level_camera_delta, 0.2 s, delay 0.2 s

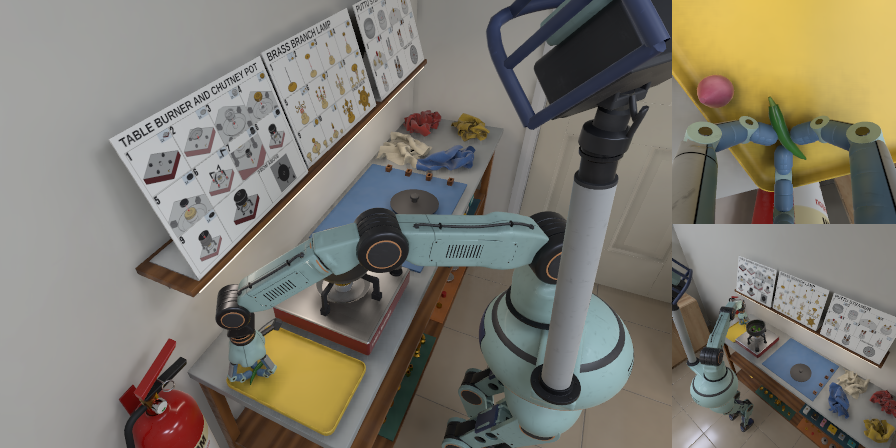R -268 965 625, 0 100 0, 18 0 -98, 14, tips 0 -15 132, 14 8 132, -12 7 131. Base. Camera 1791, -4 62 78, 100 7 0

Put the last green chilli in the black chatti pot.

R514432514506500510486t500502499i495497497m503499499
